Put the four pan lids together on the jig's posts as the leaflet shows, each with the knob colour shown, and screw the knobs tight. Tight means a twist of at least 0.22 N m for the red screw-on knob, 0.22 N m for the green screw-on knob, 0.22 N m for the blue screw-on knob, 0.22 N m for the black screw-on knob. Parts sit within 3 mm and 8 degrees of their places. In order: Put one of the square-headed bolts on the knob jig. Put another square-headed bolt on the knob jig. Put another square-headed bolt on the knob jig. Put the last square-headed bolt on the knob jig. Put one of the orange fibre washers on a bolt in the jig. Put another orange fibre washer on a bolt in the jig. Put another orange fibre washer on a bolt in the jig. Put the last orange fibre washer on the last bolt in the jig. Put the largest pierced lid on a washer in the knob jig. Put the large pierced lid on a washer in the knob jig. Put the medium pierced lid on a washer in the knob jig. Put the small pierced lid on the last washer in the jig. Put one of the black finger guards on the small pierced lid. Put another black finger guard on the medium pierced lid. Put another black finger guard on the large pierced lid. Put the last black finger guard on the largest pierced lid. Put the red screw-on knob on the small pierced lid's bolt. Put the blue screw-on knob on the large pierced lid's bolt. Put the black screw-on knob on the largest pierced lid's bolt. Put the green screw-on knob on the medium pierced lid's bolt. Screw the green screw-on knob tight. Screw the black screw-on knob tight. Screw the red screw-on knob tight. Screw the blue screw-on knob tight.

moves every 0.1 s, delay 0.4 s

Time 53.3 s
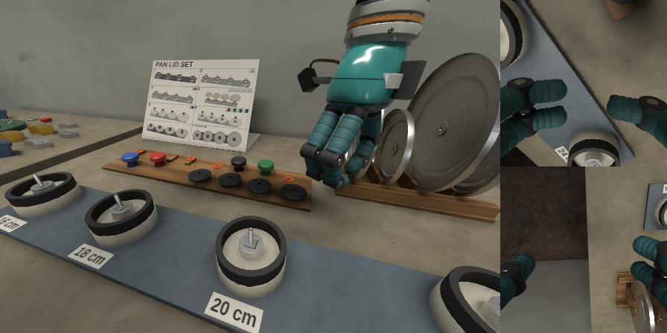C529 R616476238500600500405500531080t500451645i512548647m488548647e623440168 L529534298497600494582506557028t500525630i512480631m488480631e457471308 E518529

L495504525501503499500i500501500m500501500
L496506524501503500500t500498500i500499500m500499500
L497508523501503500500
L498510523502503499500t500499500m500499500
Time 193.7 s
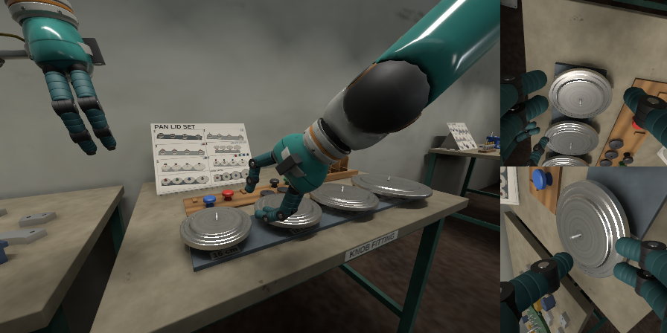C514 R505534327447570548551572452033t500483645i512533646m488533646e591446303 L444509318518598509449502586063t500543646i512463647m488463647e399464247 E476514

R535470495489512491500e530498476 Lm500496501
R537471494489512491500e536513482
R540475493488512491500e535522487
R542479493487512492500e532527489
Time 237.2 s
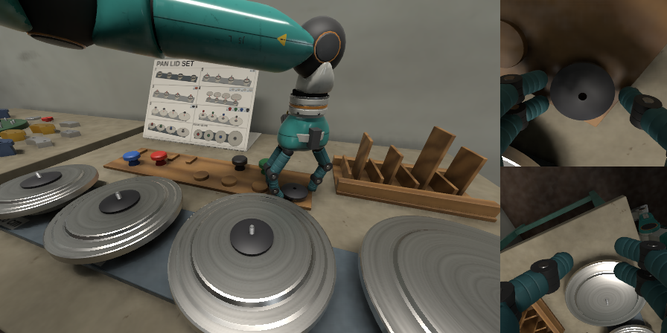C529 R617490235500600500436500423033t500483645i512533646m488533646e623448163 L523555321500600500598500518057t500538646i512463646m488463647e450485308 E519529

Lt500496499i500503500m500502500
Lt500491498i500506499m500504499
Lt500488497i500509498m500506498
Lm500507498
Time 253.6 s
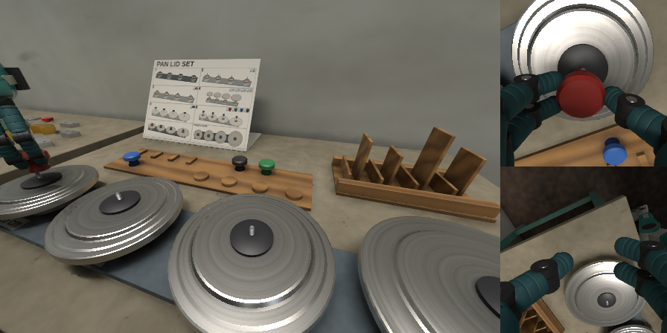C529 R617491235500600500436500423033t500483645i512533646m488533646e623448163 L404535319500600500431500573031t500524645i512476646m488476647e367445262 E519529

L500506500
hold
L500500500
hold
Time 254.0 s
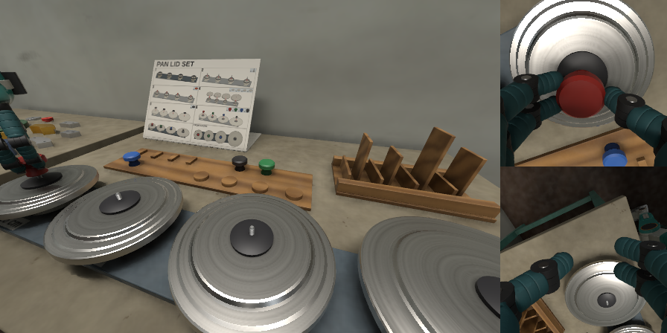C529 R617491235500600500436500423033t500483645i512533646m488533646e623448163 L404537318500600500431501573031t500524645i512476646m488476647e367445262 E519529

hold
hold
hold
hold
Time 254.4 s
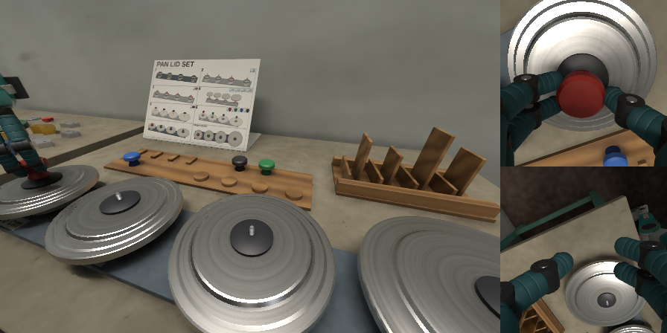C529 R617491235500600500436500423033t500483645i512533646m488533646e623448163 L404538318500600500431501573031t500523645i512476646m488475646e367445262 E519529

L500500501501522500500
L501500501501544501500
L501500501500551501500
L501500501500552500500
L501500500500552500500
L501500500500552500500
L501500500500552500500
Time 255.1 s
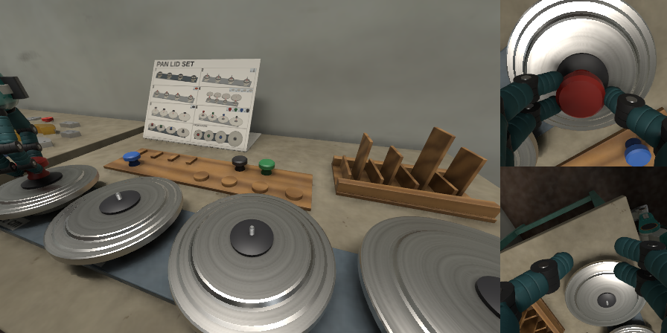C529 R617491235500600500436500423033t500483645i512533646m488533646e623448163 L404538318500600500458500591031t500523645i512476646m488475647e367445262 E519529

L501500500500552500500
L501500500500552501500
L501500499500552500500
L501500499500552500500
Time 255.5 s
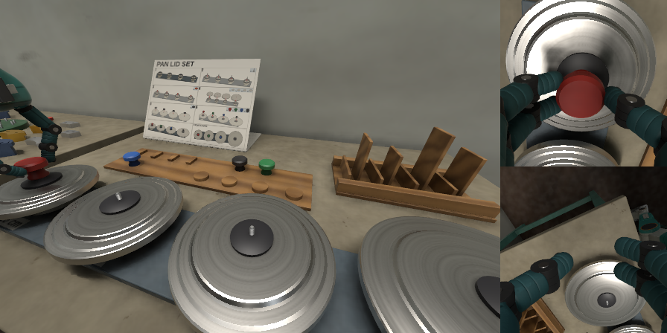C529 R617491235500600500436500423033t500483645i512533646m488533646e623448163 L404538318501600500534500594031t500523645i512476646m488475647e367446262 E519529

L501500499500552500500
L500500499500552500500t500478492i500519494m500520493
L500501499500553500500
L500501499500552500500
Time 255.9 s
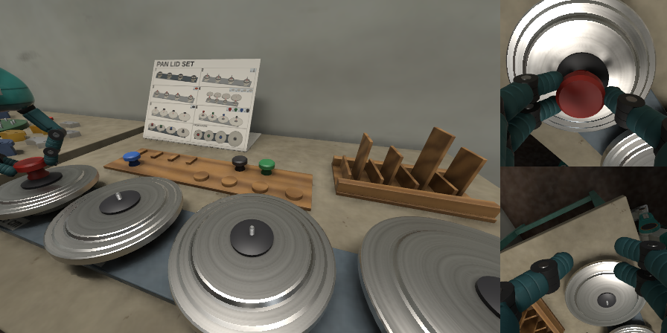C529 R617491235500600500436500423033t500483645i512533646m488533646e623448163 L404538318500600499591500542031t500523645i512476646m488475647e367446263 E519529

L500500499500552500500
L500500499500551500500
L500501499500551500500
L499501499499552500500
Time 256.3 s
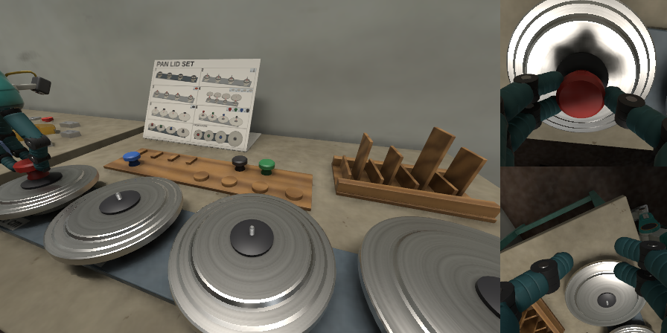C529 R617491235500600500436500423033t500483645i512533646m488533646e623448163 L404538318500600500594500465031t500524645i512476646m488476646e367446262 E519529

L499500500499552501500
L499501500500552501500
L499501500500549500500
L499500500500530500500
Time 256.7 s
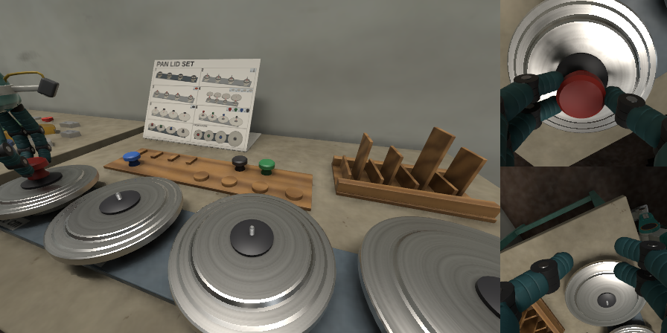C529 R617491235500600500436500423033t500483645i512533646m488533646e623448163 L404538318500600500542500409031t500524645i512476646m488476646e367445262 E519529

L500500500500511500500
hold
hold
Lt500483494i500514496m500515496
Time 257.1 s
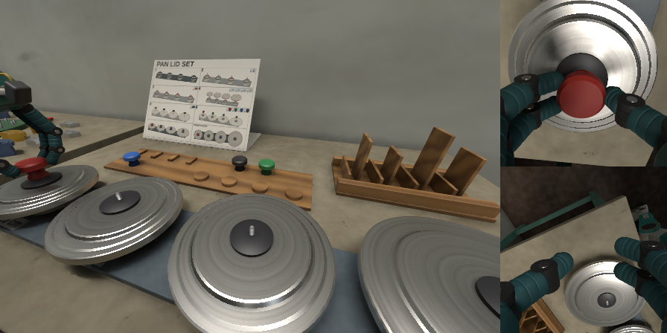C529 R617491235500600500436500423033t500483645i512533646m488533646e623448163 L404538317500600500467500405031t500524645i512476646m488476646e367445262 E519529

L500501500t500494499i500505499m500505499
Lt500501500i500499500m500499500
Lt500502500i500498500m500498500
Lt500503500i500497500m500497500
Lt500504500i500496500m500496500
Lt500505500i500495500m500495500
Li500497500m500497500
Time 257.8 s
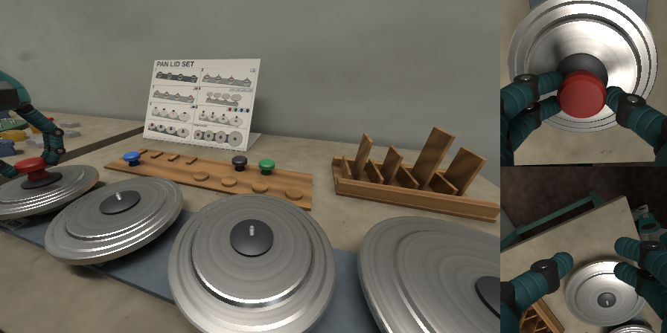C529 R617491235500600500436500423033t500483645i512533646m488533646e623448163 L404538318500600500458500409034t500526646i512475646m488474647e367445262 E519529

hold
hold
L500500500500496500500
L500500500500477500500
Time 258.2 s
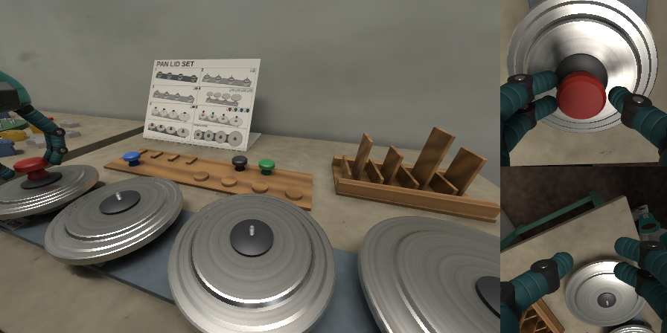C529 R617491235500600500436500423033t500483645i512533646m488533646e623448163 L404539317500600500458500409043t500530646i512470647m488470647e367445262 E519529

L501500500500457500500
L501500500500448499500
L501500500500445499500
L500500501500445500500
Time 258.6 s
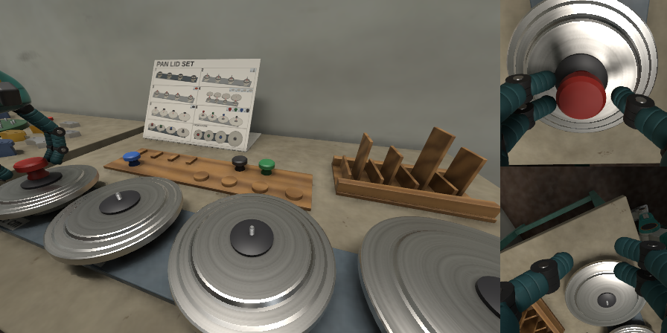C529 R617491235500600500436500423033t500483645i512533646m488533646e623448163 L404539317500600500465500406045t500532646i512470647m488469647e367445262 E519529

L500500501500445500500
L501500501500446500500
L501499501500449500500
L500494500500468500500
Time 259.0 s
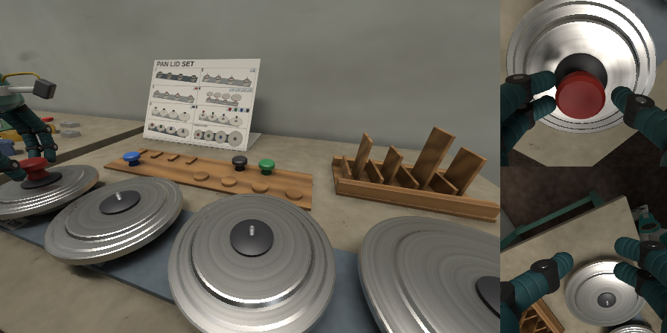C529 R617491235500600500436500423033t500483645i512533646m488533646e623448163 L404539317500600499542499409045t500532646i512470647m488469647e367445262 E519529

L500489500
L501488501501498500500
L502490504
L506494513500498500500
